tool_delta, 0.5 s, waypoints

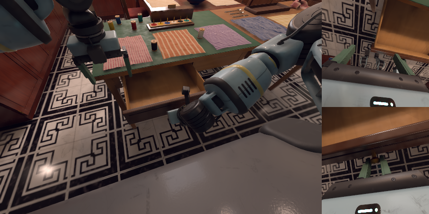R 68 439 250, -16 83 53, 96 0 30, 25. L -165 246 282, 0 100 0, 95 0 30, 110. Base. Camera 1129, 0 84 54, 100 0 0

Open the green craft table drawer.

R481499489501491499475 L499500499 B500500500
